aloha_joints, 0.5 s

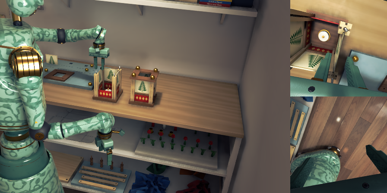R joints 6 -1 11 102 136 123 126, 371 -297 680, 0 0 -100, 0 -100 0, 110. L joints 79 32 -66 98 124 -133 -20, 505 160 964, 0 0 -100, -78 62 0, 30. Torso joints 306. Base. Camera -17 -1366 1625, 43 77 -47, 89 -46 6
[1.380, 0.566, -1.145, 1.702, 2.169, -2.326, -0.344, 0.27, 0.102, -0.023, 0.196, 1.781, 2.382, 2.150, 2.196, 1.00, 0.306, 0.000, 0.000, 0.000]

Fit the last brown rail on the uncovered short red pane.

[1.408, 0.807, -1.125, 1.873, 2.286, -2.329, -0.383, 0.27, 0.102, -0.023, 0.196, 1.781, 2.382, 2.150, 2.196, 1.00, 0.306, 0.000, 0.000, 0.000]
